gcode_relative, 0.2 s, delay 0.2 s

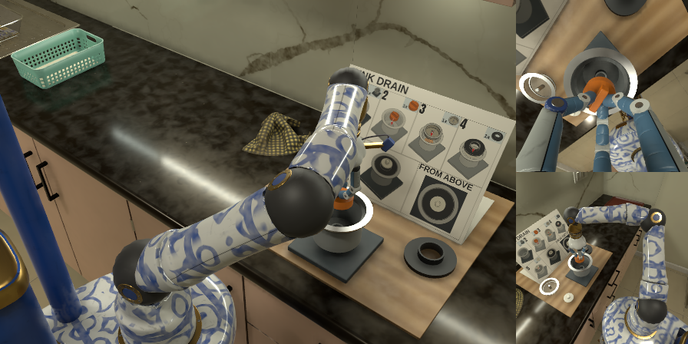R 497 -37 183, 1 0 -100, -90 -43 -1, 7, tips 0 -18 146, 8 5 144, -6 5 146. Base. Camera -161 -618 954, 47 61 -64, 78 -63 -3

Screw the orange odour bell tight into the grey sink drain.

G91 G1 X-0.4 Y1.0 Z-2.3 A0.0 B0.0 C0.0 S0.2
